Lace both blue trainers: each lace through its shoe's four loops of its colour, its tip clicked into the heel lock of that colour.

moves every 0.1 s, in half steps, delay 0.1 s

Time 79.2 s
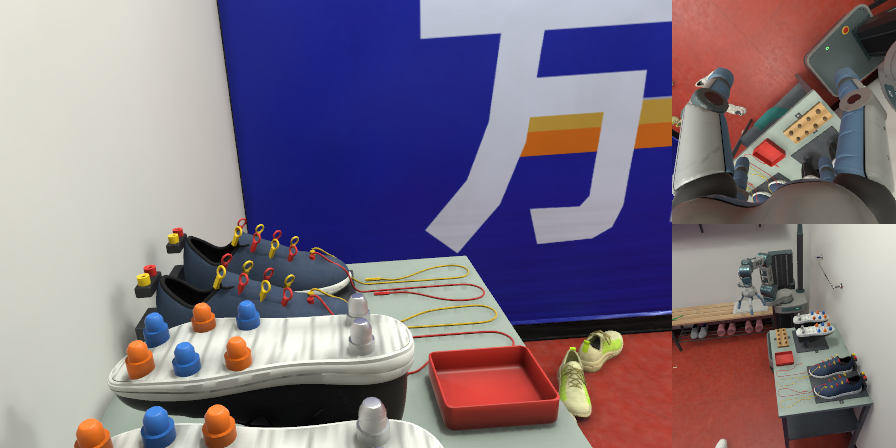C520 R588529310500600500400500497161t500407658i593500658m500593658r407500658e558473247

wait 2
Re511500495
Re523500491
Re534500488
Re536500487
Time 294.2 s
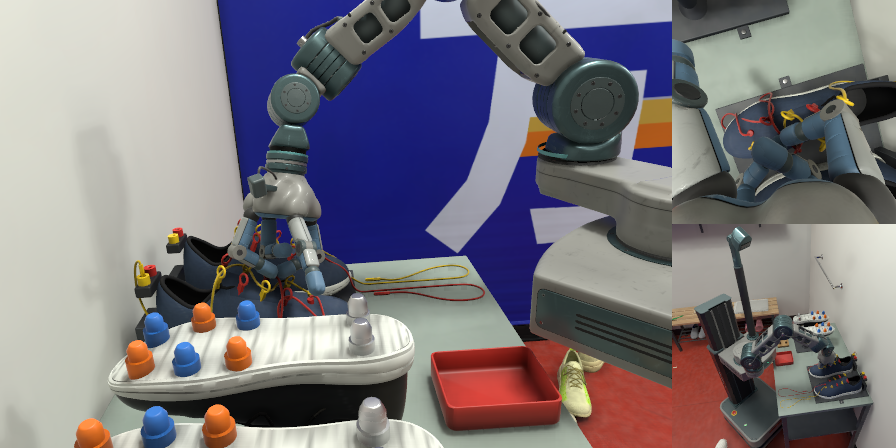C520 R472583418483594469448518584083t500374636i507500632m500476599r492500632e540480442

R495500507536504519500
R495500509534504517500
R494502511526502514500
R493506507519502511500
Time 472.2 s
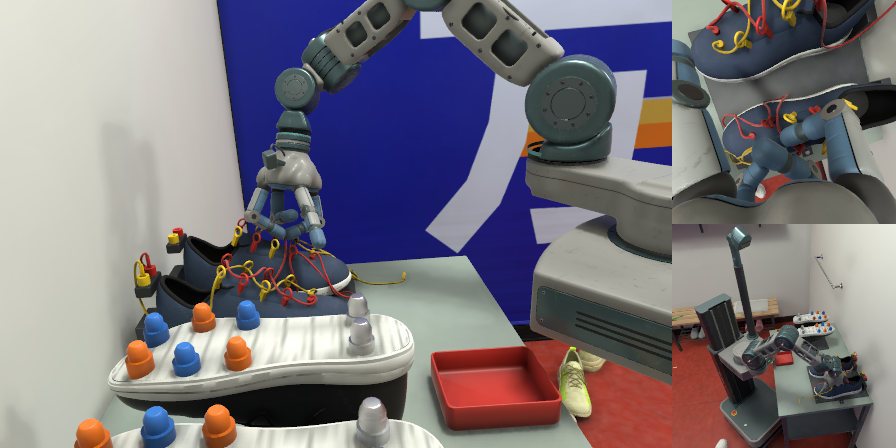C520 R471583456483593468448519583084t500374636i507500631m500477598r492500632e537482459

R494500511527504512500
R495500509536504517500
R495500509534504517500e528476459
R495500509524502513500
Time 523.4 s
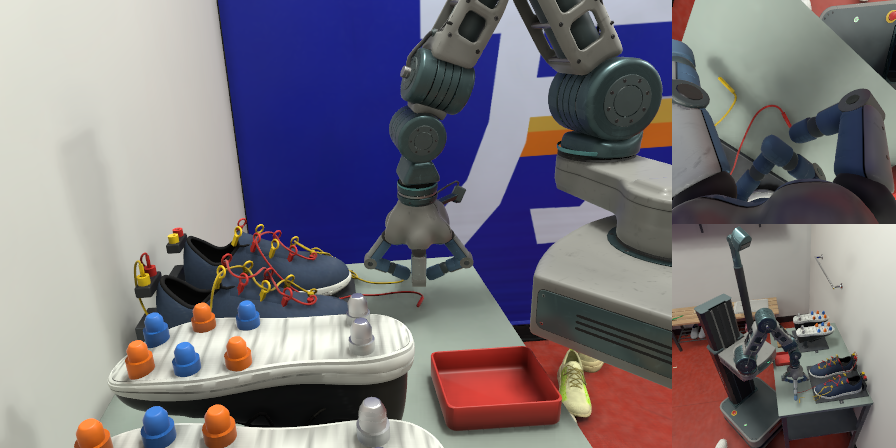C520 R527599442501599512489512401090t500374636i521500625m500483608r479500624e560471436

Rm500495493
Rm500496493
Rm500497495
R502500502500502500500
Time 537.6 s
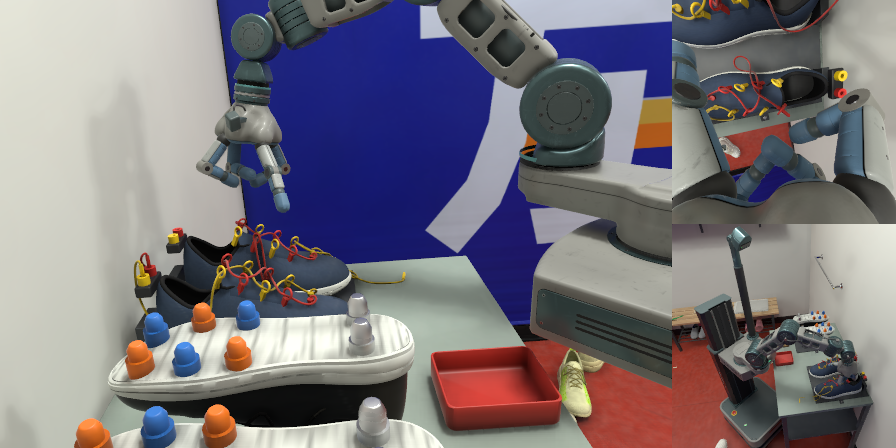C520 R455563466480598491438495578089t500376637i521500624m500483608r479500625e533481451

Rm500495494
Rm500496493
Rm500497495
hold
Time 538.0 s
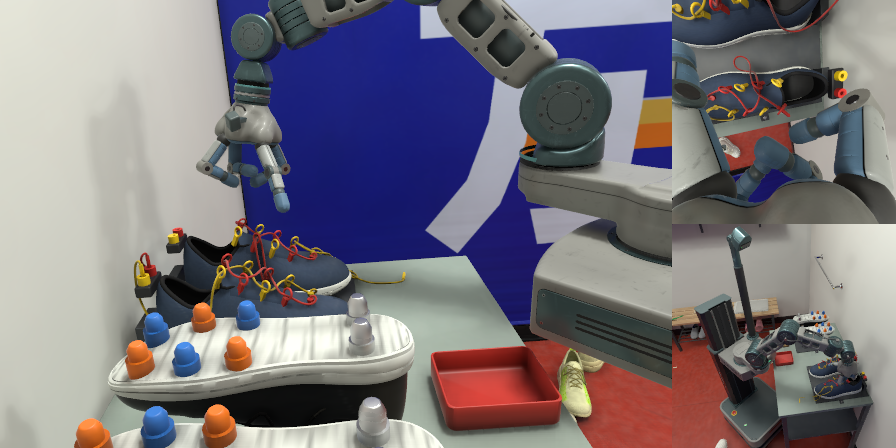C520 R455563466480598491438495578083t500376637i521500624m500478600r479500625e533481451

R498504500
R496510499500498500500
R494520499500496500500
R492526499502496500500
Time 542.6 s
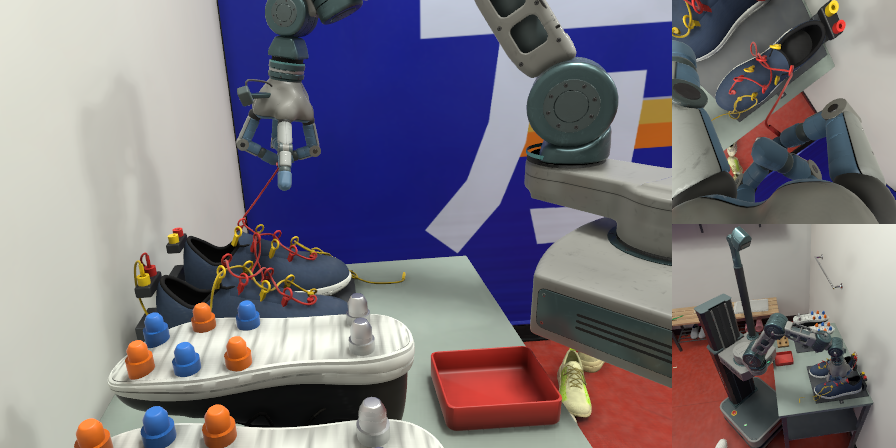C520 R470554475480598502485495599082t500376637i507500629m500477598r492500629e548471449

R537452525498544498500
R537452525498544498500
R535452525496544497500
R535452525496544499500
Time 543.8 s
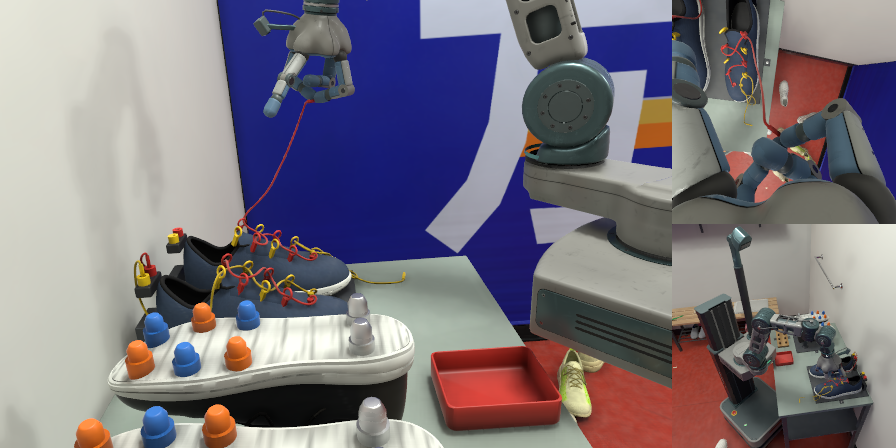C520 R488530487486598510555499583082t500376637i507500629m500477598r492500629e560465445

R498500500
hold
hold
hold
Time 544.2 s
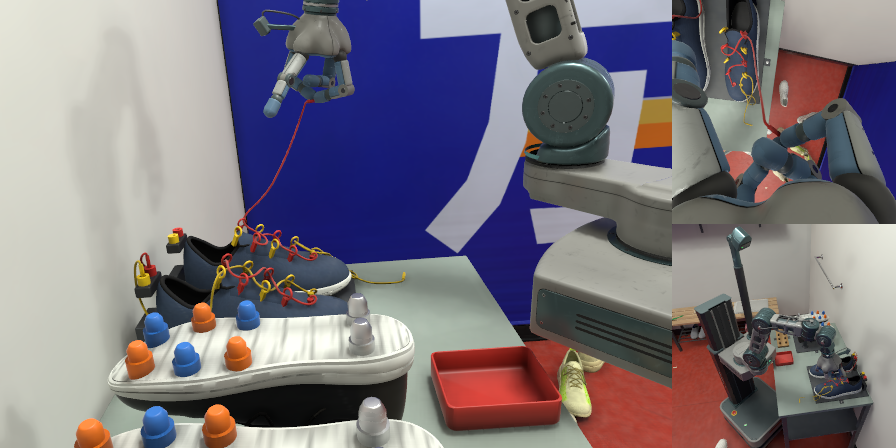C520 R488530487486599510555499584082t500376637i507500629m500477598r492500629e560465445

hold
hold
hold
hold
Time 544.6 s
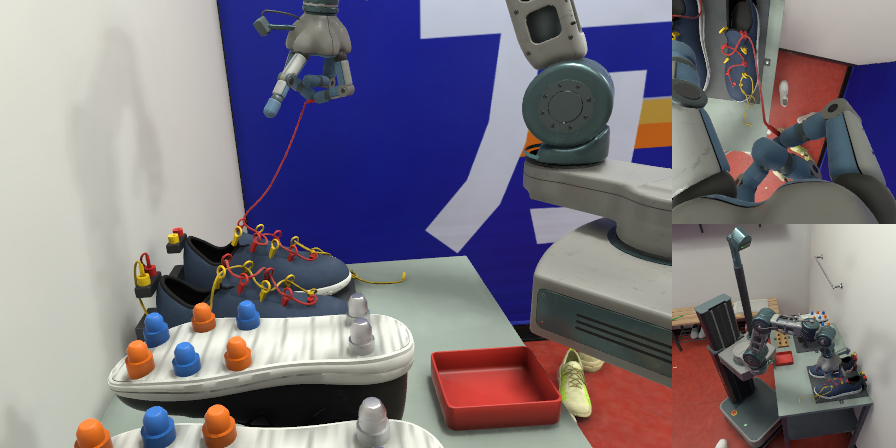C520 R488531487486599510555499584082t500376637i507500629m500477598r492500629e560465445

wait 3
R504498503
R505494505
R509486507
R513482508
R515480510
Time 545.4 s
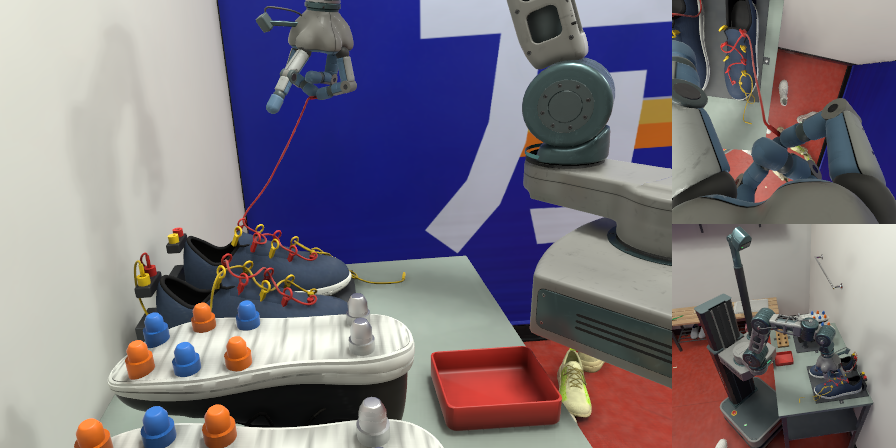C520 R489529488486599510555499584082t500376637i507500629m500477598r492500629e561465446

R515480510
R511486508
R507492505
R504496503
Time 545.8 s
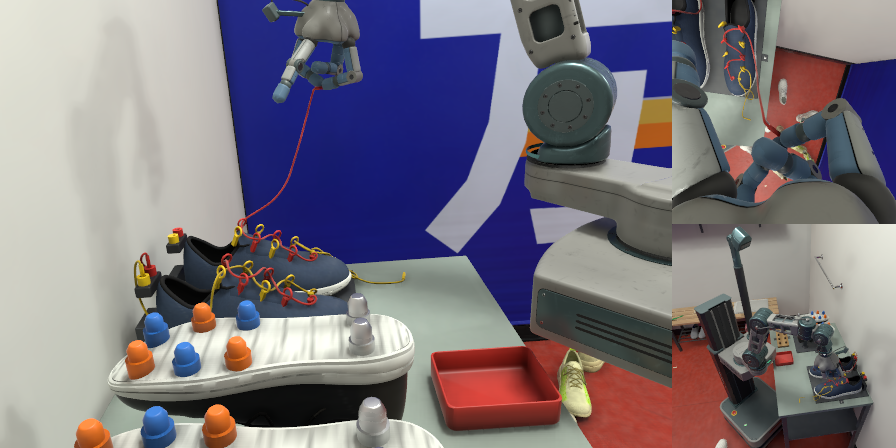C520 R492525489486598510555499584082t500376637i507500629m500477598r492500629e563464446

hold
hold
hold
hold
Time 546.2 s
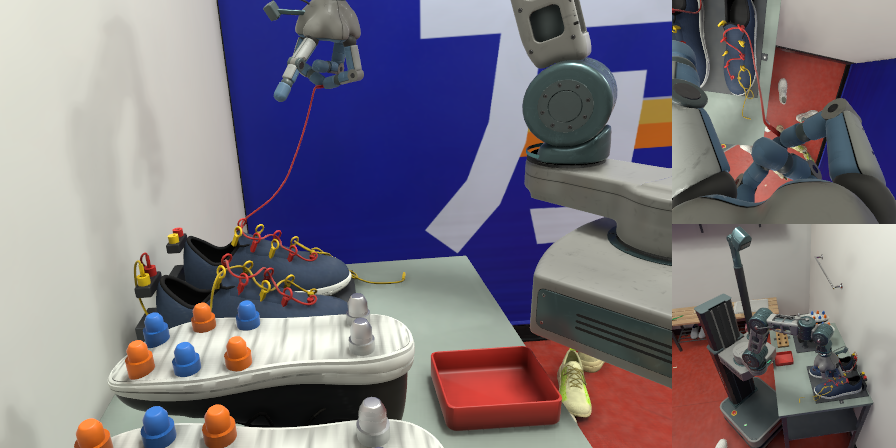C520 R492525490486599510555499584082t500376637i507500629m500477598r492500629e563464446

hold
hold
hold
hold
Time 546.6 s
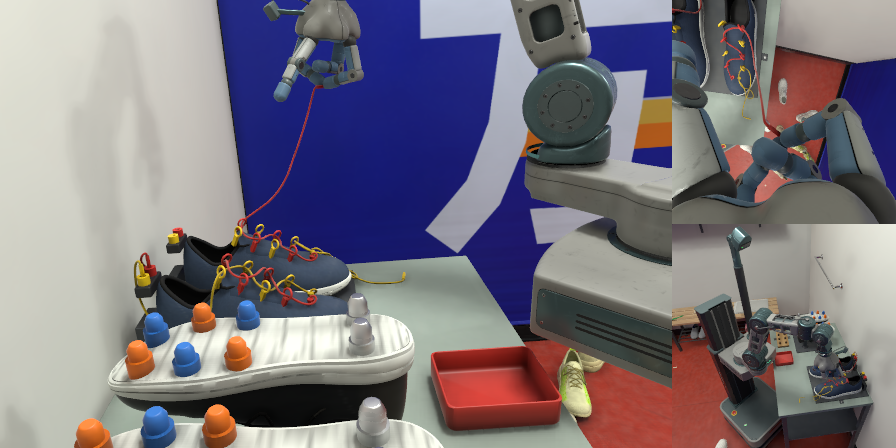C520 R492525490486599510555499584082t500376637i507500629m500477598r492500629e563464446

hold
hold
hold
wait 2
R503512494498512500500
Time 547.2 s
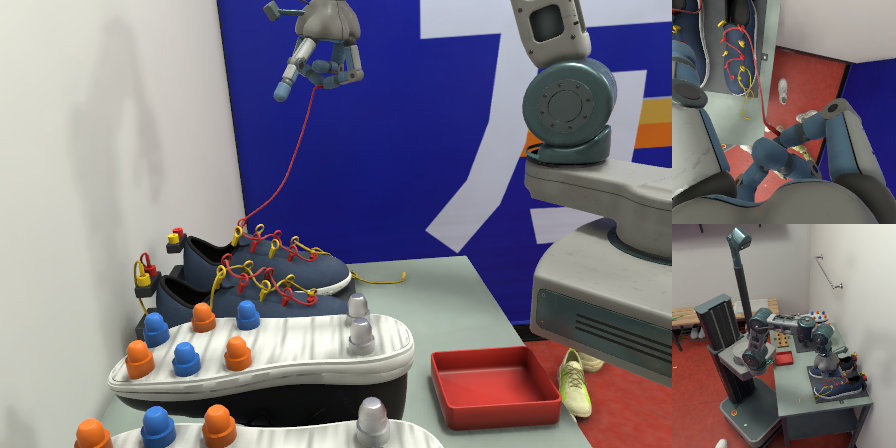C520 R492525490486599510555499584082t500376637i507500629m500477598r492500629e563464446

R508530489494528499500
R513556479486548500500
R518576472481566504500
R523590467479578507500e524498505
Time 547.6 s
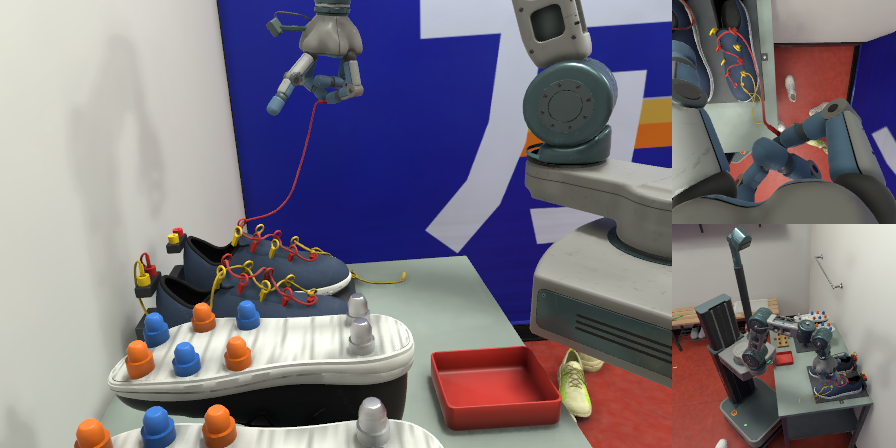C520 R494534486489599507575504566082t500376637i507500629m500477598r492500629e563464446

R523594463479582509500
R523596467480572512500
R520600472484558512500
R514606484491538509500
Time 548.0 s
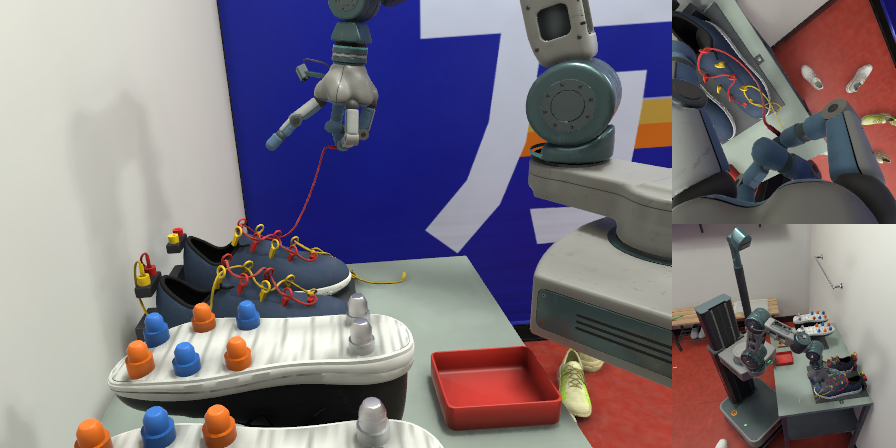C520 R499554479484599500597516516082t500376637i507500629m500477598r492500629e567463446

R511610493495518505500
R508612499500506502500
R508612501
R508612501
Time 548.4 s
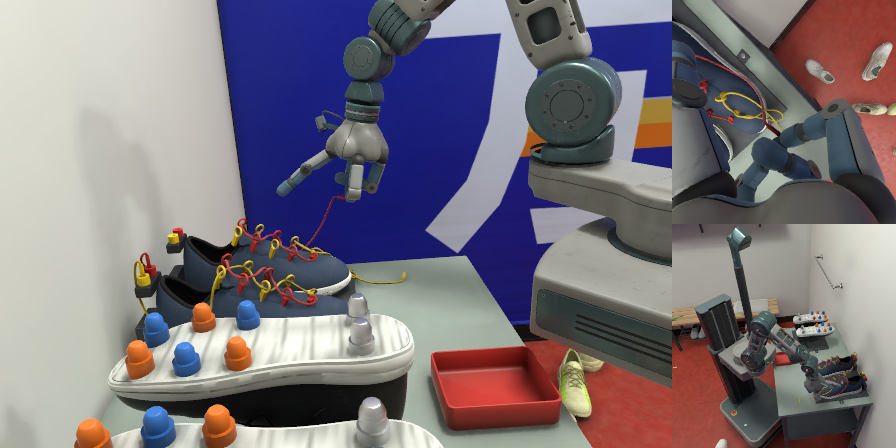C520 R501578477481598499598519502082t500376637i507500629m500477598r492500629e562466450

R508610501
R510598501
R512582502
R518560500
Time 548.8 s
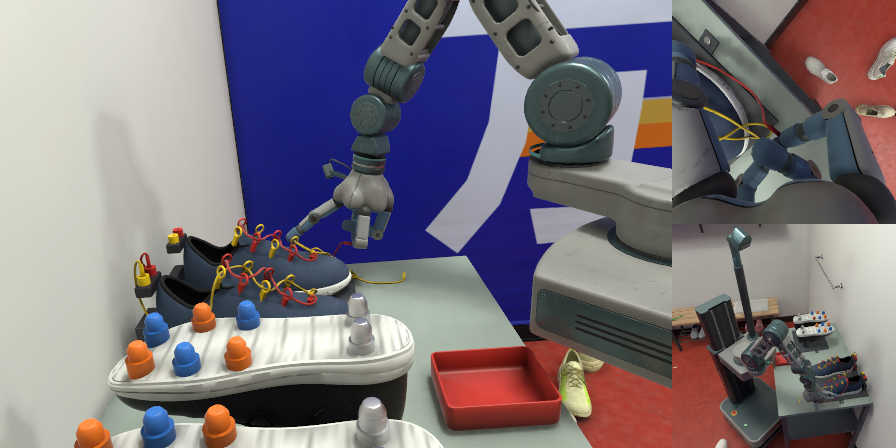C520 R503600477481598499598519502082t500376637i507500629m500477598r492500629e549474458

R522542501
R524528501
R524518501
R518510500
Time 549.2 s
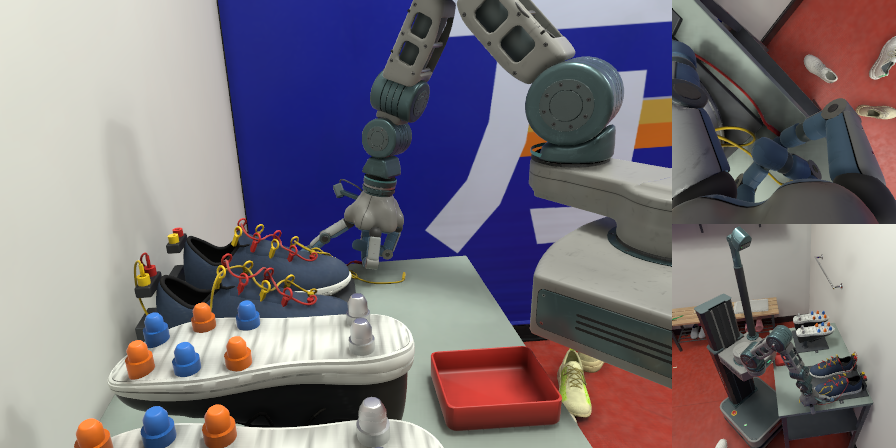C520 R507609478481598500598519503082t500376637i507500629m500477598r492500629e545479462

R512504500
R506502501
hold
hold
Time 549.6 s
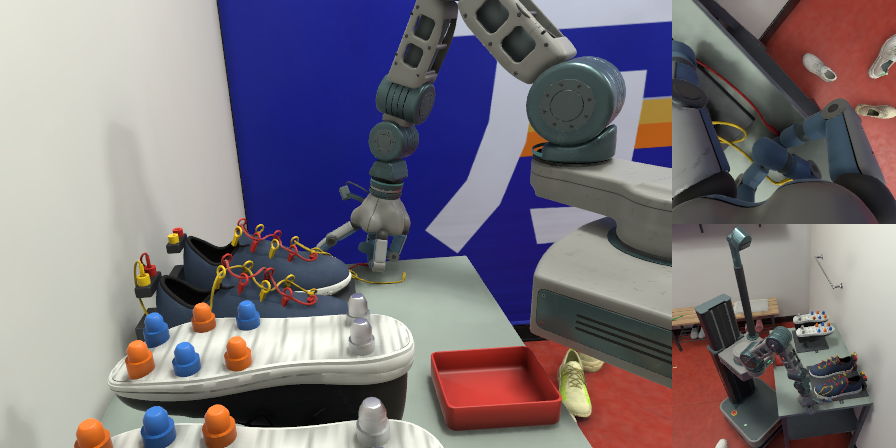C520 R510610478481598500598519503082t500376637i507500629m500477598r492500629e546479464

hold
Ri500500501r495500506
Ri501500500r493500501
Ri500500499r494500501
Ri500500499r490500507
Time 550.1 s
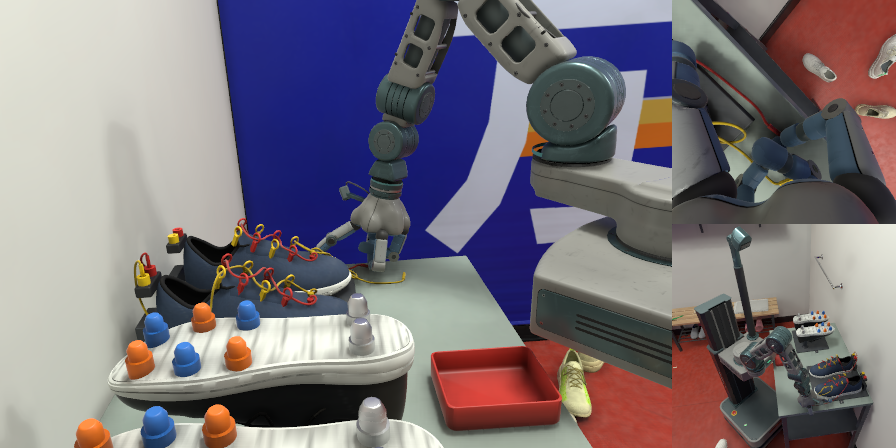C520 R510610478481598500598519503082t500376637i508500630m500477598r490500632e546479464

Rr490500507
Rr489500507
Rr489500507
Rr489500506
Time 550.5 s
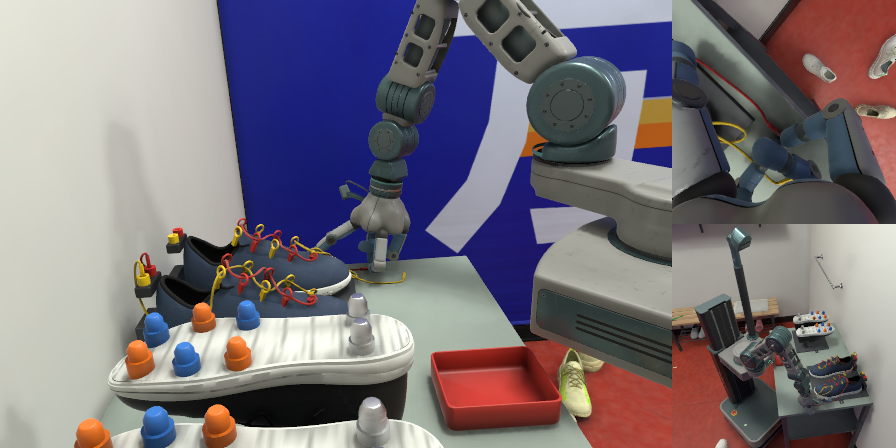C520 R510609478481598500598519503082t500376637i508500629m500477598r483500634e546479464

Rr489500506
Rr489500506
Rr489500506
Rr489500506
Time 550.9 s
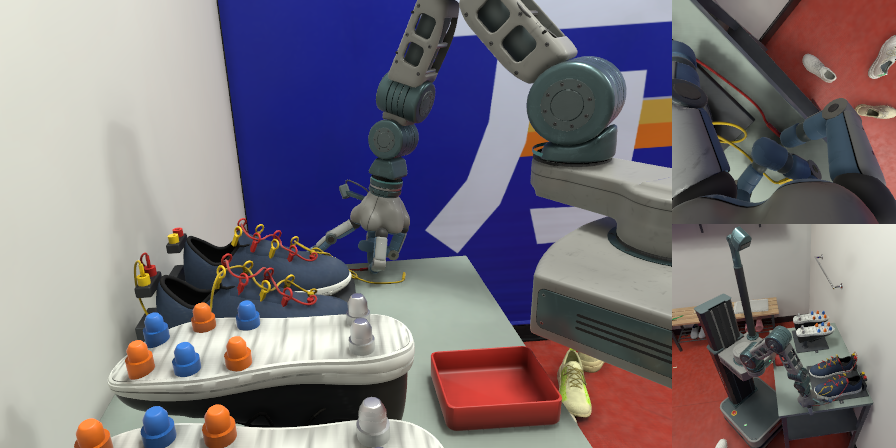C520 R509609478481598500598519503082t500376637i508500629m500477598r479500635e546479464

Rr489500506
Rr489500506
R501502496r489500506
R503494496r489500505
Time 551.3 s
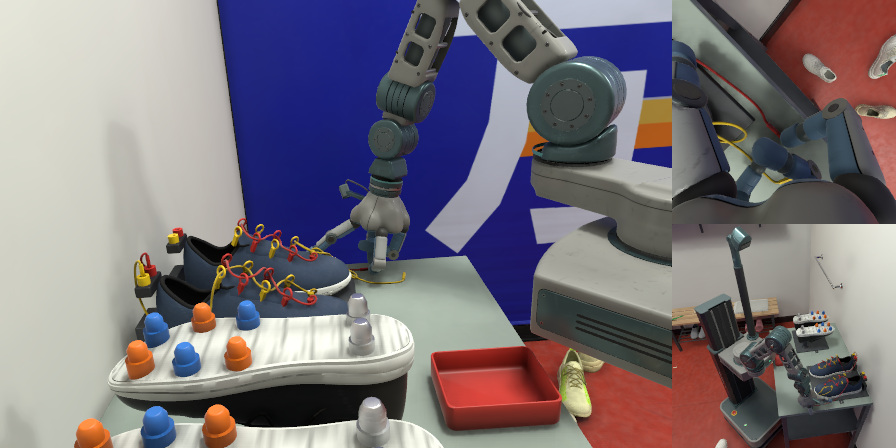C520 R509609478481598500598519503082t500376637i508500629m500477598r476500636e547479464

R508478497r488500505
R516460500r488500505
R526446499500492500500r490500504
R536444501500482500500r495500503
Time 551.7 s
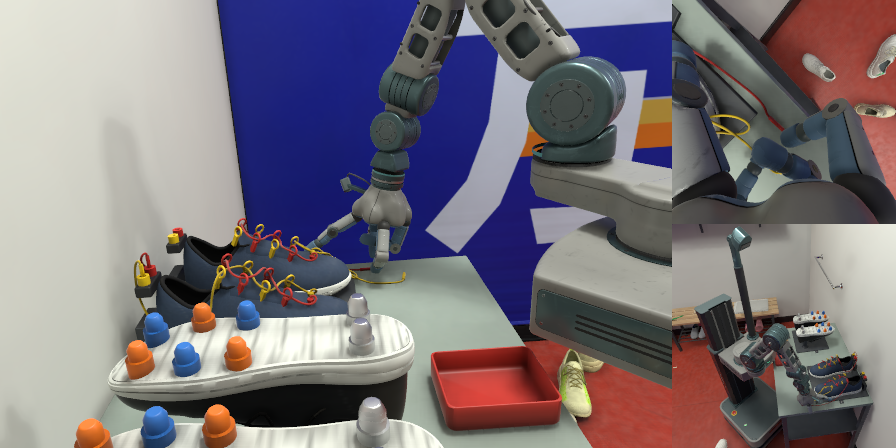C520 R511604478481598500598519503082t500376637i508500629m500477598r464500641e550475461

R532454500500460500500r499500503e563478496
R518470500498434502500r500500503e545494512
R506482501498414502500r500500503e523506521
R498490500498404502500r498500503
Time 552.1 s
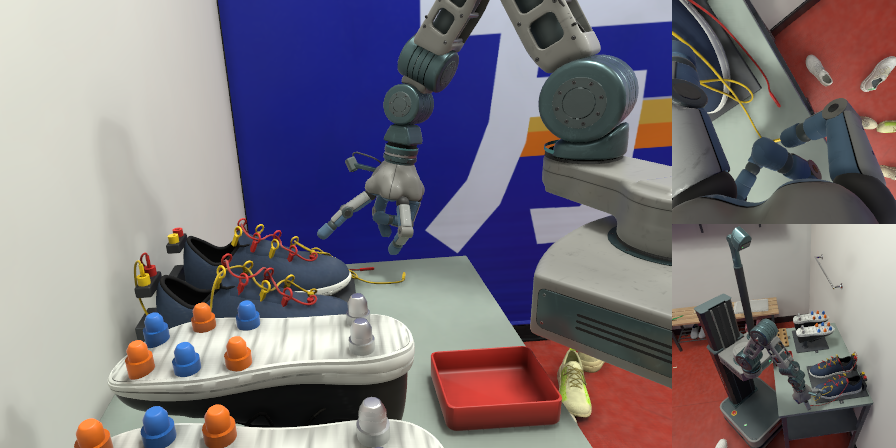C520 R517594478481598494593520531082t500376637i508500629m500477598r459500645e562470460

R498492500498400502500r497500503
R500494502498400502500r497500503
R494496499496400501500r496500503
R492498499496400499500r496500503
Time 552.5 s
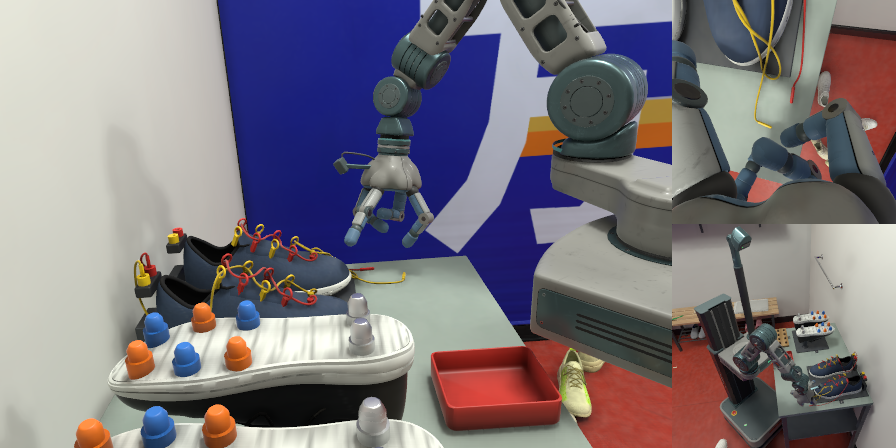C520 R517592477489598481548522585082t500376637i508500629m500477598r456500649e562473465

R486504500498400500500r496500503
R480508499498398500500r496500502
R476510499498398500500r495500502
R476512499496400499500r495500502
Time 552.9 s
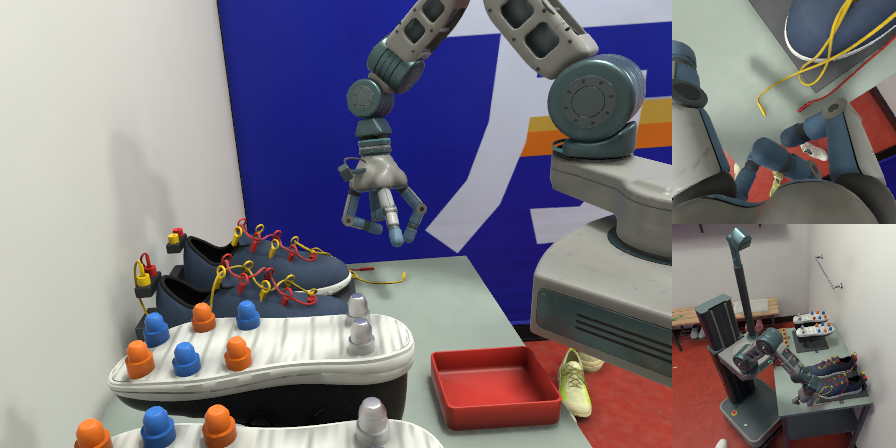C520 R515593477506597477478524595082t500376637i508500629m500477598r451500653e555478467

R476514499498400498500r495500502
R474514499498400498500r496500502
R474512499500402498500r496500502
R476510499500404498500r496500502e466524467
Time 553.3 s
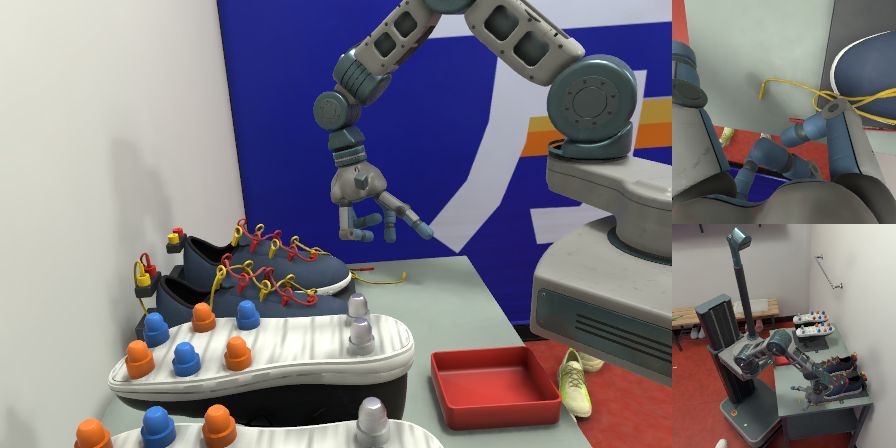C520 R510595477521597485420526554082t500376637i508500629m500477598r446500655e545485464

R482508500500422498500r495500502
R488506500502446498500r495500501
R492504501502470498500
R496502499502488500500
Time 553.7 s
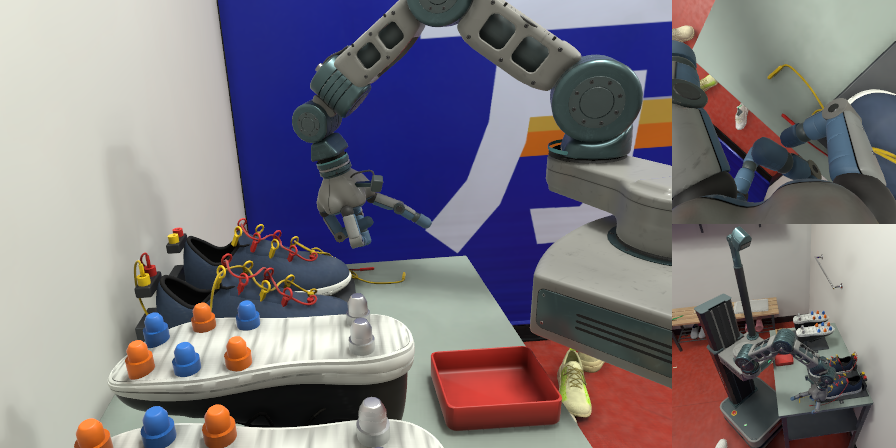C520 R506597478527596499404528502082t500376637i508500629m500477598r440500657e540488458

hold
hold
Rt500502502i502500500m500502502r503500499
Rt500540525i510500496m500524520r535500477
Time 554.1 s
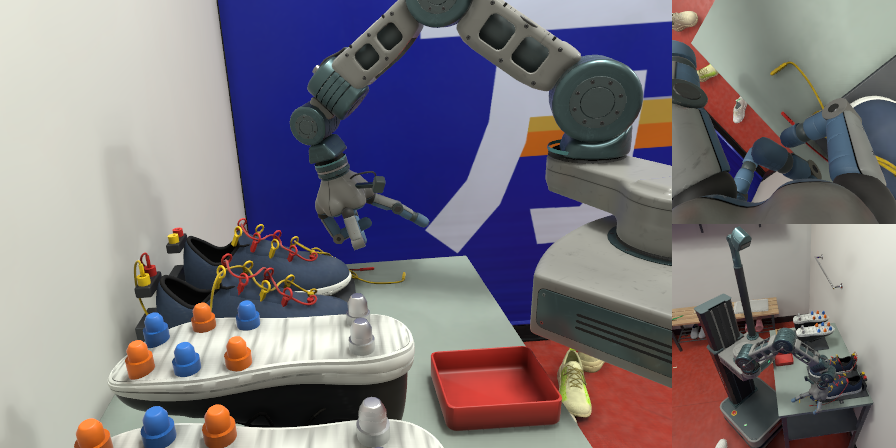C520 R506597478527596501404527497082t500376637i508500629m500477598r438500657e539488457

Rt500583531m500540527r539500471
Rt500608516m500535521
Rt500582499i505500498m500522509
Rt500546491i504500499m500508501
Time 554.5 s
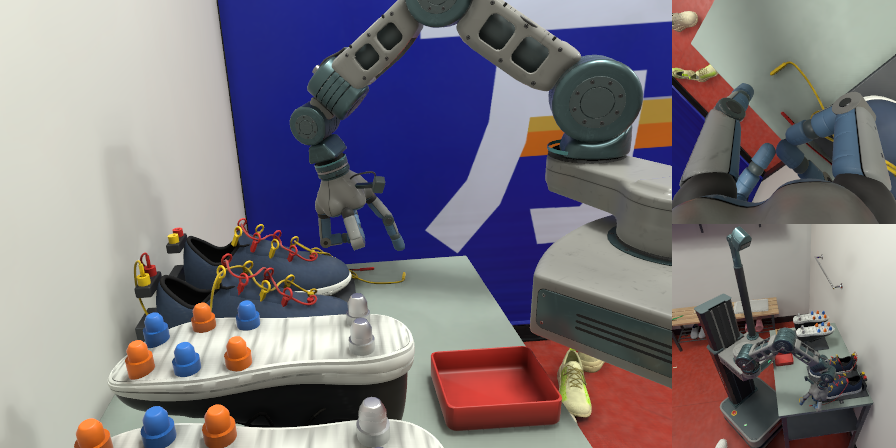C520 R506597478527596501404527497037t500452668i517500626m500508622r474500633e539488457

Rt500517494m500506500r503500495
Rt500508496m500506501r502500496
hold
Rt500500499m500500501
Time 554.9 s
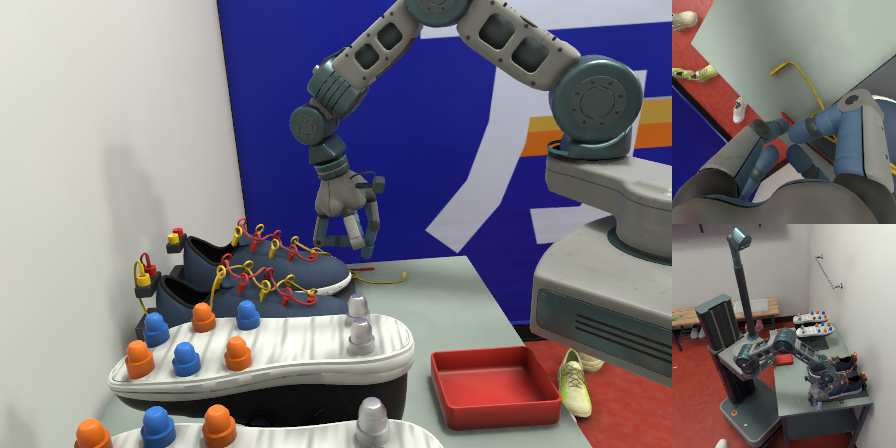C520 R506597478527596501404527497001t500498658i520500625m500518624r479500626e539488457

Rt500492501m500495502
hold
Rt500486504m500495502
Rt500473509m500495502
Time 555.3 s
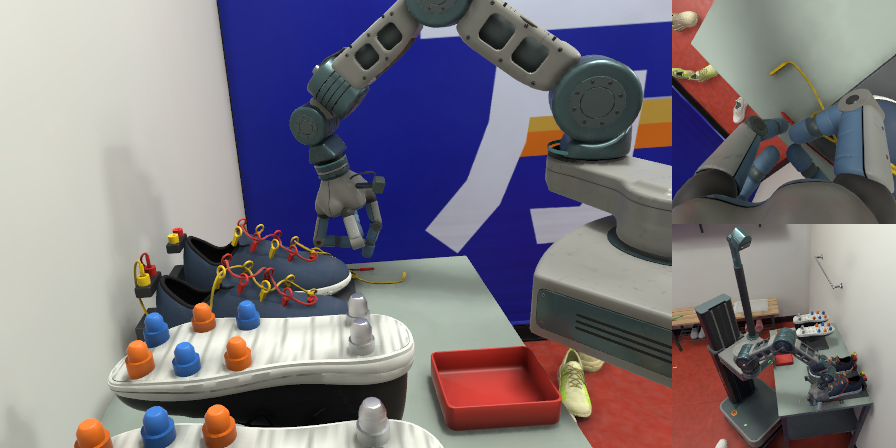C520 R506597478527596501404527497004t500494658i521500625m500517626r479500625e539488457

Rt500473508m500495501
Rt500472506m500495501
Rt500472502m500494500
Rt500472500m500494499
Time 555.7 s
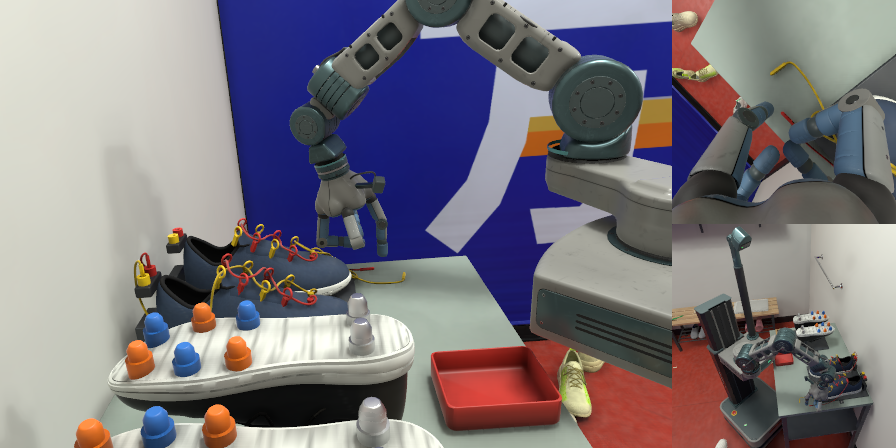C520 R506597478527596501404527497029t500464667i521500625m500511627r479500625e539488457

Rt500472498m500493497
Rt500475496m500493496
Rt500480495m500493496
Rt500488496m500493495
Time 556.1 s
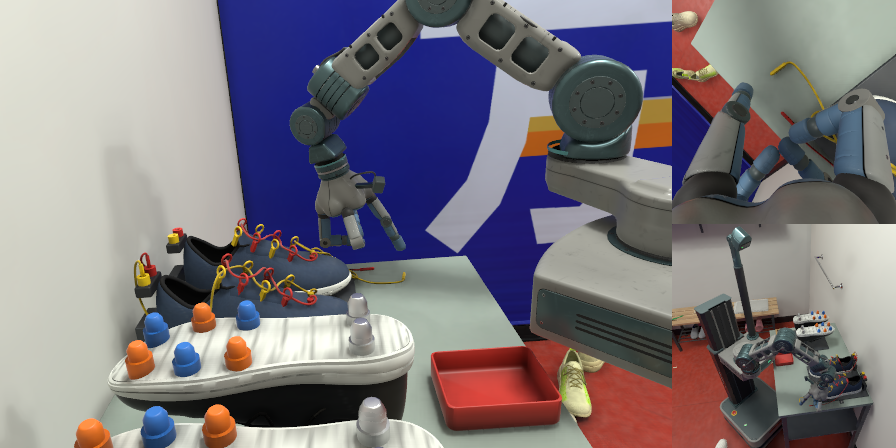C520 R506597478527596501404527497057t500428667i521500625m500503625r479500625e539488457

Rt500491496m500494499
Rt500490495m500494500
Rt500483492m500494494
Rt500479490m500493492
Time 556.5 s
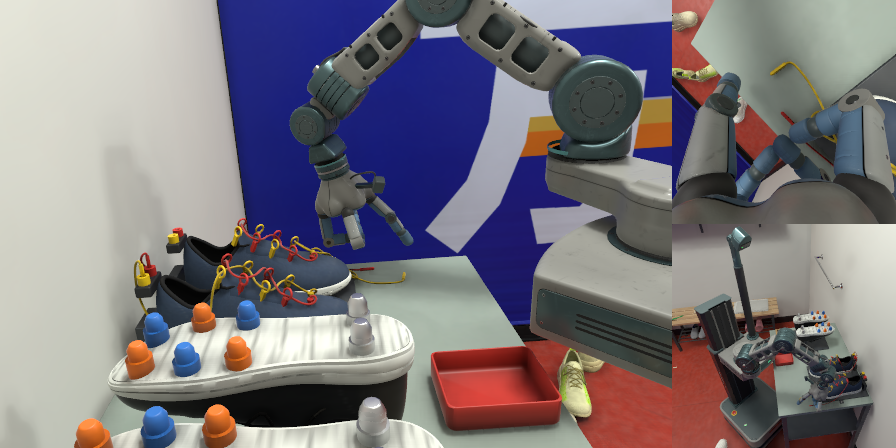C520 R506597478527596501404527497064t500413661i521500625m500496623r479500625e539488457

Rt500479488m500493491
Rt500484489m500494493
Rt500488491m500494493
Rt500486488m500495493
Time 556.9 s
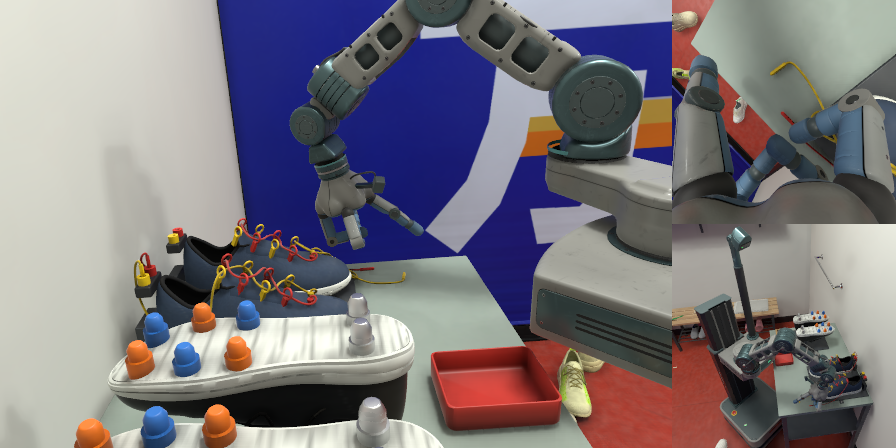C520 R506597478527596501404527497081t500388648i521500625m500488614r479500625e539488457

Rm500495493
Rm500495494
Rm500495494
Rm500495494
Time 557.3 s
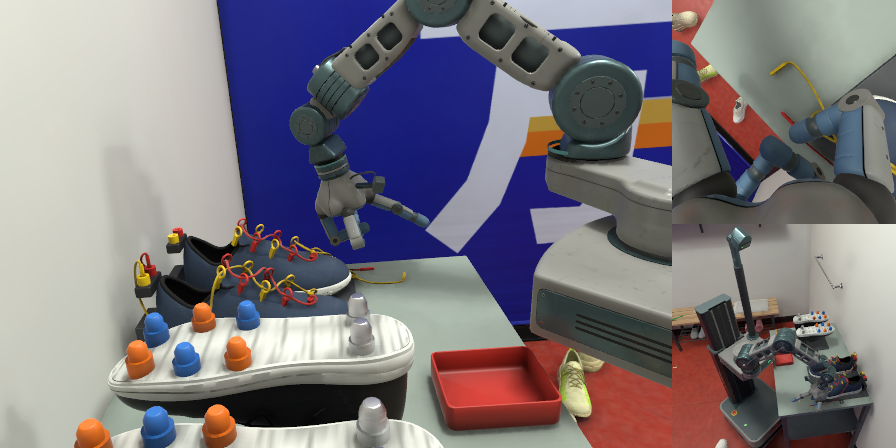C520 R506597478527596501404527497089t500375636i521500625m500482606r479500625e539488457

Rm500496494
hold
R500504500500498500500
R500510498500496502500
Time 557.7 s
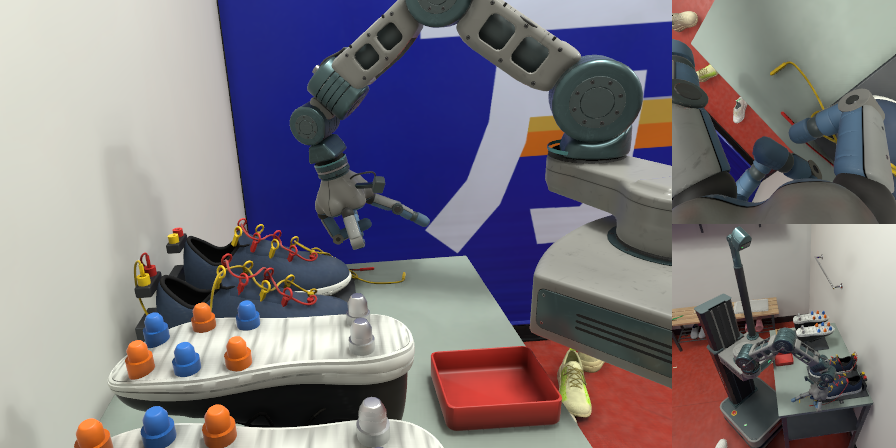C520 R506597478527596501404527497084t500374636i521500625m500477599r479500625e539488457

R499522496500494502500
R499534496499494504500
R498540498499494504500
R500540498
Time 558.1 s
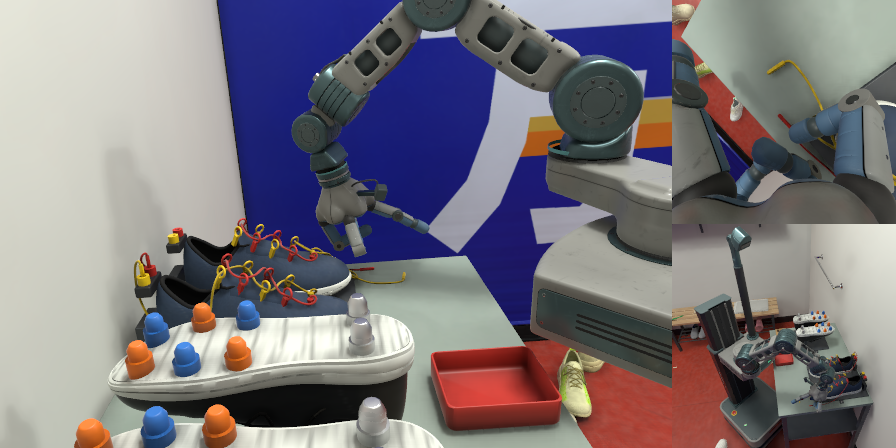C520 R506602477526597502404526494084t500374636i521500625m500477599r479500625e538490457

R500532498
R500526500
R502518500
R500510500
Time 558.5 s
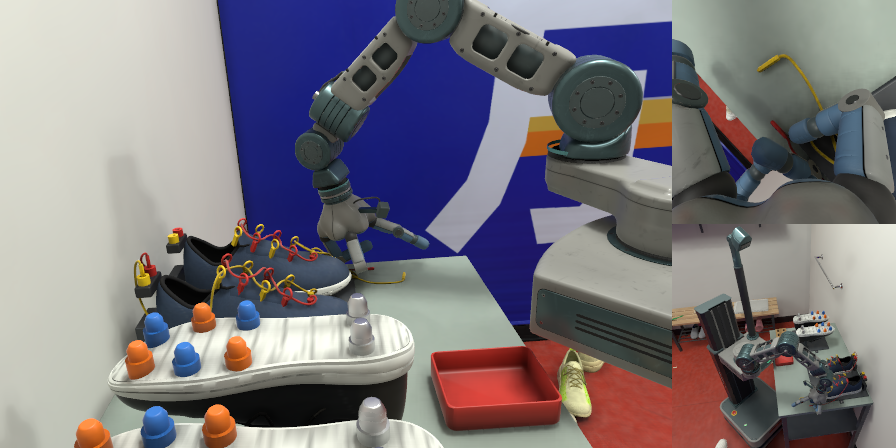C520 R506609477525597502404525492084t500374636i521500625m500477599r479500625e535494458

R500504500
hold
hold
R500500500i495500502r505500502
hold
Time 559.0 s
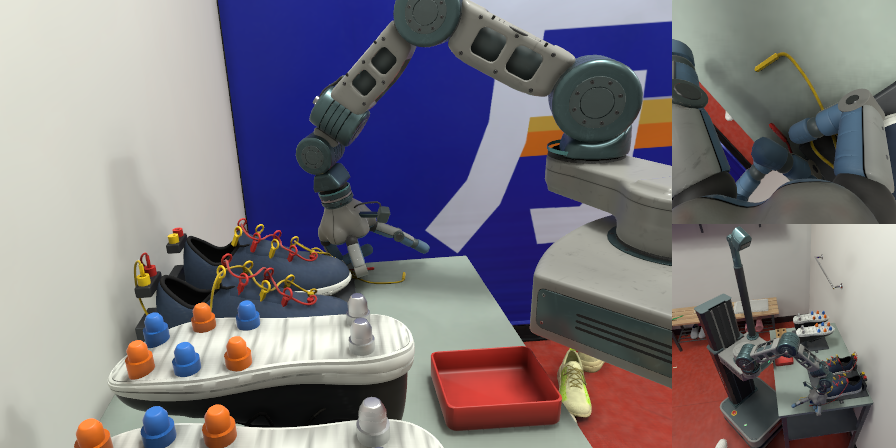C520 R506611477525597502403525492084t500374636i521500625m500477599r479500625e535495458

Ri495500502r505500502
Ri495500502r505500502
Ri495500502r505500502
Ri495500501r505500501
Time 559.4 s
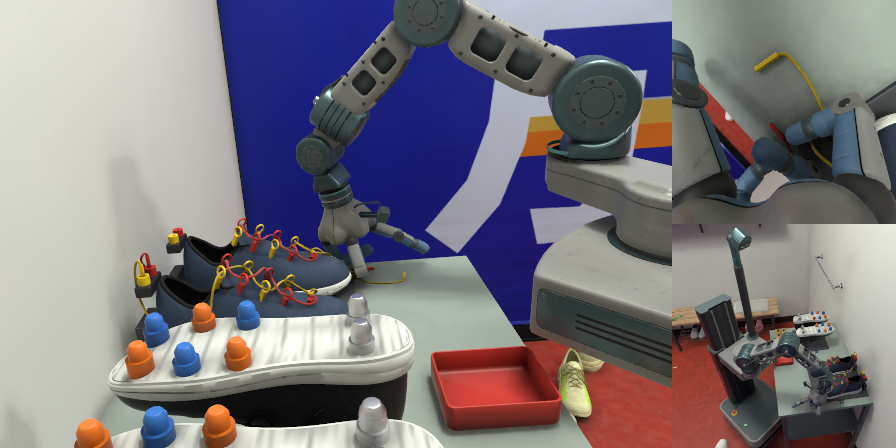C520 R506611477525597502403525492084t500374636i515500627m500477599r485500627e535495458

Ri495500501r506500501
Ri495500501r506500501
Ri495500501r506500499
Ri494500500r507500497
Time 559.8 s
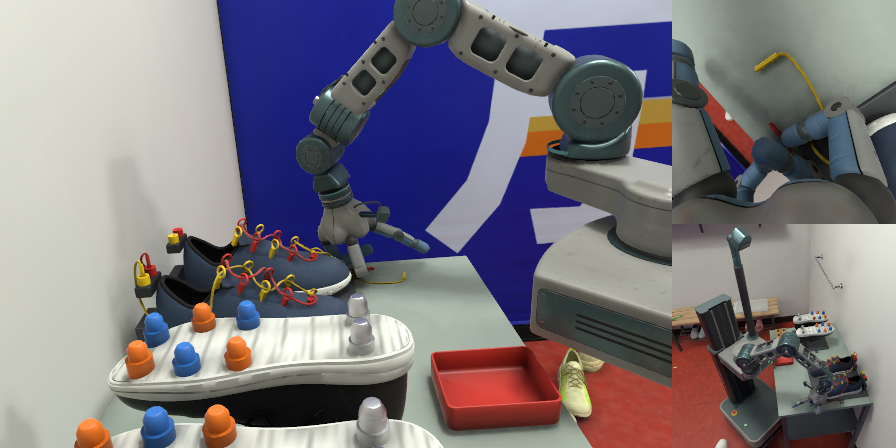C520 R506611477525597502403525492084t500374636i509500628m500477599r492500628e535495458

Ri494500498r507500496
hold
hold
Rr507500494
